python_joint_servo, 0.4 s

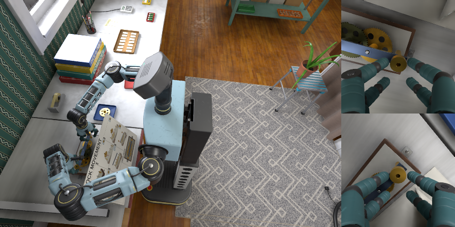R joints 80 15 -98 80 -99 78 23, 510 -20 96, 0 0 -100, -72 -69 0, 28, tips 19 -22 131, 19 22 131, -19 22 131, -19 -21 131. L joints 94 34 -117 86 95 -66 -24, 538 174 95, -1 0 -100, -28 96 0, 28, tips 19 22 131, 19 -22 131, -19 -22 131, -19 22 131. Torso joints 736. Base. Camera 59 430 1166, -1 -53 -85, -99 -9 7
right.servo_j([1.404, 0.266, -1.709, 1.402, -1.729, 1.359, 0.400])
right.gripper.move(0.028)
right.move_thumb(0.019, -0.022, 0.131)
right.move_index(0.019, 0.022, 0.131)
right.move_middle(-0.019, 0.022, 0.131)
right.move_ring(-0.019, -0.021, 0.131)
left.servo_j([1.647, 0.597, -2.036, 1.504, 1.661, -1.144, -0.411])
left.gripper.move(0.028)
left.move_thumb(0.019, 0.022, 0.131)
left.move_index(0.019, -0.022, 0.131)
left.move_middle(-0.019, -0.022, 0.131)
left.move_ring(-0.019, 0.022, 0.131)
torso.move(0.736)
base.move(0.000, 0.000, 0.000)

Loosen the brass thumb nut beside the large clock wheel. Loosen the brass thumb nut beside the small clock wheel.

right.servo_j([1.395, 0.221, -1.687, 1.294, -1.725, 1.361, 1.418])
left.servo_j([1.626, 0.563, -2.006, 1.509, 1.628, -1.162, -1.435])
left.move_thumb(0.019, 0.021, 0.131)
left.move_middle(-0.019, -0.021, 0.131)
left.move_ring(-0.019, 0.021, 0.131)
